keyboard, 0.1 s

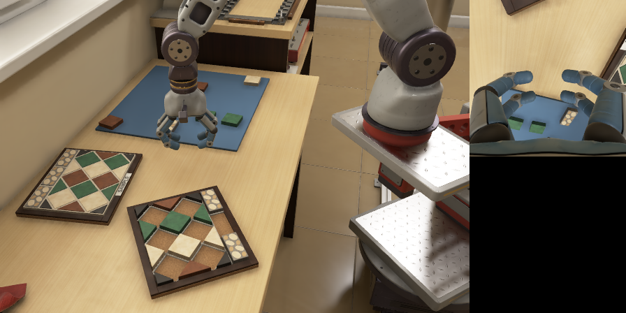R -111 611 890, 1 100 0, -100 1 -6, 40, tips 18 -28 130, 18 28 131, -18 28 131, -18 -28 131. Base. Camera 670, 0 59 81, 100 0 0

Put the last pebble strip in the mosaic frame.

> a11 w21 e2
